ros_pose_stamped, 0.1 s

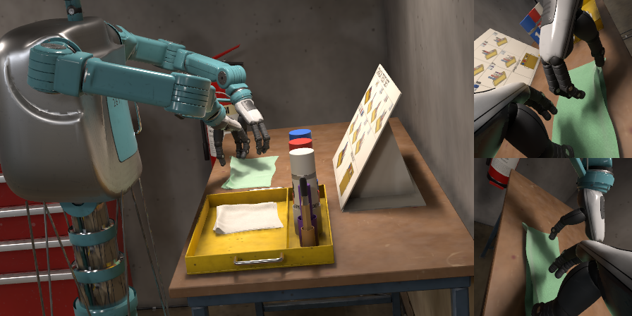R 380 145 61, 0 0 -100, 61 79 0, 55, tips 15 12 124, 21 82 125, 4 82 125. L 437 232 60, 0 0 -100, -60 80 0, 55, tips 15 -11 124, 21 -82 125, 4 -82 125. Base. Camera 604 -1795 595, -10 96 -27, 99 7 -12
right_pose: {position: {x: 0.3801, y: 0.1452, z: 0.0607}, orientation: {x: 0.324, y: 0.946, z: -0.001, w: 0.002}}
right_gripper: {position: 0.0553}
right_thumb: {thumb_x: 0.0151, thumb_y: 0.0115, thumb_z: 0.1241}
right_index: {index_x: 0.0209, index_y: 0.0818, index_z: 0.1253}
right_middle: {middle_x: 0.0043, middle_y: 0.0819, middle_z: 0.1251}
left_pose: {position: {x: 0.4369, y: 0.2316, z: 0.0604}, orientation: {x: 0.314, y: -0.949, z: 0.001, w: 0.001}}
left_gripper: {position: 0.0555}
left_thumb: {thumb_x: 0.0149, thumb_y: -0.0115, thumb_z: 0.1240}
left_index: {index_x: 0.0212, index_y: -0.0819, index_z: 0.1254}
left_middle: {middle_x: 0.0040, middle_y: -0.0821, middle_z: 0.1254}
base: {forward: 0.0000, left: 0.0000, turn_left: 0.000}

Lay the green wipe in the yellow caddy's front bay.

right_pose: {position: {x: 0.3773, y: 0.1571, z: 0.0597}, orientation: {x: 0.245, y: 0.970, z: 0.003, w: 0.000}}
right_thumb: {thumb_x: 0.0152, thumb_y: 0.0115, thumb_z: 0.1241}
right_index: {index_x: 0.0209, index_y: 0.0820, index_z: 0.1253}
left_pose: {position: {x: 0.4447, y: 0.2205, z: 0.0594}, orientation: {x: 0.230, y: -0.973, z: 0.001, w: 0.001}}
left_gripper: {position: 0.0552}
left_index: {index_x: 0.0211, index_y: -0.0817, index_z: 0.1254}
base: {forward: 0.0000, left: -0.0001, turn_left: 0.000}
